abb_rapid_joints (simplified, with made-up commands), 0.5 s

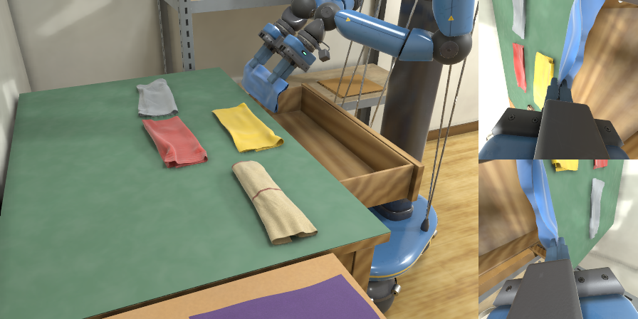R joints -32 -26 127 -25 -65 -53, 401 -115 874, 70 -2 -72, 72 -1 70, 3. L joints -47 -17 121 -32 -73 -43, 405 31 875, 70 -1 -72, -72 1 -70, 6. Torso joints 687. Base. Camera 919 1103 1312, -31 -81 -50, -93 36 -2
T_ROB_R: MoveAbsJ [-32.2,-25.5,127.0,-25.3,-64.8,-53.3], v10, fine, tool0;
T_ROB_R: g_MoveTo 3.2;
T_ROB_L: MoveAbsJ [-47.1,-16.6,120.9,-31.6,-73.1,-43.3], v10, fine, tool0;
T_ROB_L: g_MoveTo 6.4;
Set_torso [686.8];
Set_base [0.0,0.0,0.0];

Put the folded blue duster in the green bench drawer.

T_ROB_R: MoveAbsJ [-40.2,-22.1,118.6,-30.8,-64.2,-43.1], v150, fine, tool0;
T_ROB_R: g_MoveTo 0.2;
T_ROB_L: MoveAbsJ [-40.6,-21.3,118.1,-29.9,-63.5,-45.0], v150, fine, tool0;
T_ROB_L: g_MoveTo 5.7;
Set_base [-0.1,0.0,0.0];
